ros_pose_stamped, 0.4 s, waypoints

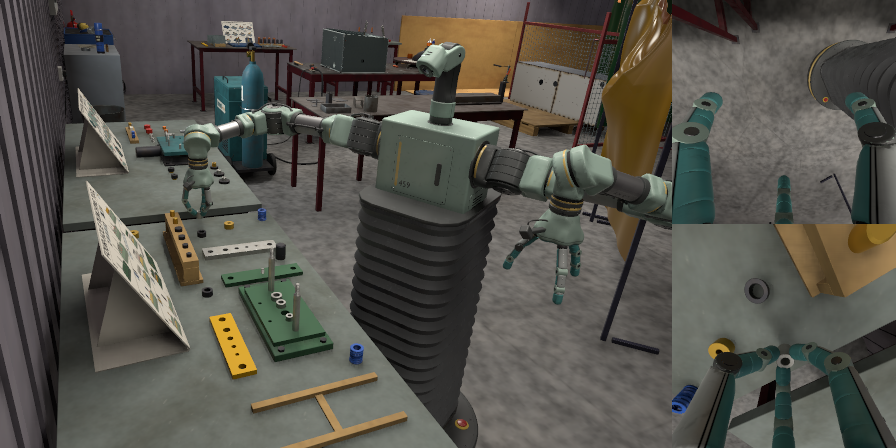R 285 -675 54, 1 0 -100, -5 -100 0, 15, tips 0 -14 146, 14 7 147, -15 7 147. L 290 401 229, 0 0 -100, 0 -100 0, 142, tips 0 82 147, 71 -41 147, -71 -41 147. Base. Camera 1349 572 753, -76 -51 -41, -58 81 7
right_pose: {position: {x: 0.2851, y: -0.6746, z: 0.0538}, orientation: {x: -1.000, y: 0.026, z: -0.003, w: 0.001}}
right_gripper: {position: 0.0152}
right_thumb: {thumb_x: 0.0000, thumb_y: -0.0143, thumb_z: 0.1458}
right_index: {index_x: 0.0143, index_y: 0.0074, index_z: 0.1467}
right_middle: {middle_x: -0.0147, middle_y: 0.0074, middle_z: 0.1467}
left_pose: {position: {x: 0.2902, y: 0.4010, z: 0.2290}, orientation: {x: 1.000, y: 0.001, z: 0.000, w: 0.001}}
left_gripper: {position: 0.1421}
left_thumb: {thumb_x: 0.0000, thumb_y: 0.0820, thumb_z: 0.1466}
left_index: {index_x: 0.0711, index_y: -0.0410, index_z: 0.1465}
left_middle: {middle_x: -0.0711, middle_y: -0.0410, middle_z: 0.1465}
base: {forward: 0.0000, left: 0.0000, turn_left: 0.000}

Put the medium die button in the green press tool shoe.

right_pose: {position: {x: 0.3166, y: -0.5974, z: 0.1043}, orientation: {x: -1.000, y: 0.027, z: -0.001, w: 0.003}}
right_gripper: {position: 0.0004}
right_thumb: {thumb_x: 0.0000, thumb_y: -0.0063, thumb_z: 0.1420}
right_index: {index_x: -0.0001, index_y: 0.0006, index_z: 0.1394}
right_middle: {middle_x: 0.0001, middle_y: 0.0012, middle_z: 0.1389}
left_pose: {position: {x: 0.2900, y: 0.4023, z: 0.2286}, orientation: {x: 1.000, y: 0.001, z: -0.001, w: 0.000}}
base: {forward: 0.0000, left: 0.0002, turn_left: -0.001}
